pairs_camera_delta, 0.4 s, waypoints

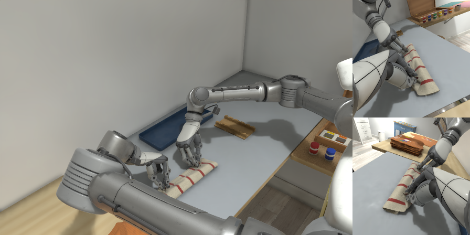R 73 162 1080, 29 91 30, -70 42 -58, 0, tips 17 43 134, 26 60 137, 8 59 135, -11 45 63. L -42 225 989, 28 91 30, -70 41 -59, 0, tips 17 -42 134, 26 -57 136, 7 -57 135, -11 -45 63. Base. Camera 747, -5 -84 -54

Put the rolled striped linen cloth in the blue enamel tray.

R: position x=-2 y=-18 z=-19 rotation rx=+0.6 ry=+1.6 rz=+1.1 grip=+55 thumb thumb_x=-4 thumb_y=-28 thumb_z=+0 index index_x=-1 index_y=+27 index_z=-1 middle middle_x=-2 middle_y=+27 middle_z=+0 ring ring_x=+0 ring_y=-1 ring_z=+8 | L: position x=-1 y=-17 z=-18 rotation rx=-0.2 ry=-1.7 rz=-1.1 grip=+50 thumb thumb_x=-4 thumb_y=+25 thumb_z=+1 index index_x=+0 index_y=-27 index_z=-1 middle middle_x=+0 middle_y=-27 middle_z=+1 ring ring_x=+0 ring_y=+1 ring_z=+8 | base forward=+0 left=+0 turn_left=+0.0
